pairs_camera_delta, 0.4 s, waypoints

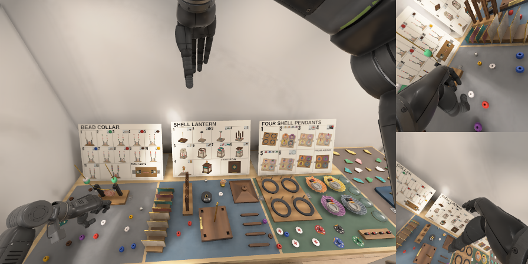R -20 -135 341, 0 80 60, -5 -60 80, 96, tips 15 -12 123, 21 106 124, 4 106 125, -13 107 122, -28 104 102. L -397 343 586, 1 80 60, -57 50 -66, 14, tips 17 -26 106, 17 -68 108, 7 -43 74, -10 -41 66, -21 -39 60. Base. Head -3 36. Camera 676, 0 -80 -60

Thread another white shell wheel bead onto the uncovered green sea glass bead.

R: position x=+0 y=+0 z=+0 rotation rx=-0.1 ry=+0.0 rz=+0.0 thumb thumb_x=+0 thumb_y=+0 thumb_z=+0 | L: position x=-1 y=+44 z=+31 rotation rx=+0.0 ry=-0.1 rz=+0.3 grip=+1 thumb thumb_x=+0 thumb_y=+1 thumb_z=+0 index index_x=+0 index_y=+0 index_z=+0 middle middle_x=+0 middle_y=+0 middle_z=-1 ring ring_x=+0 ring_y=+0 ring_z=+0 little little_x=+0 little_y=+0 little_z=-1 | base forward=+0 left=+0 turn_left=+0.0
